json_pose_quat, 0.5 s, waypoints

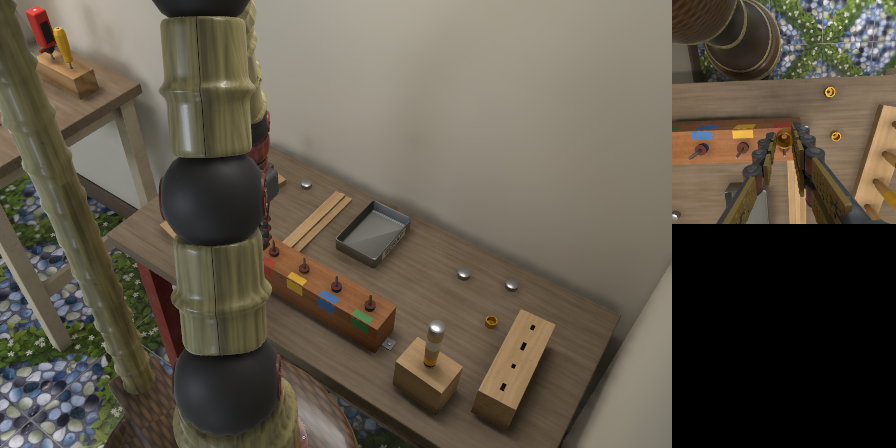R 307 365 971, -1 0 -100, -25 97 0, 21. Camera -124 -368 1871, 46 53 -72, 76 -65 1
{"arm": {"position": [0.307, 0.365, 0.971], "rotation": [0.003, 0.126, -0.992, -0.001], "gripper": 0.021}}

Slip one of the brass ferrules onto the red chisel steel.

{"arm": {"position": [0.349, 0.374, 0.973], "rotation": [0.003, 0.126, -0.992, 0.001], "gripper": 0.000}}
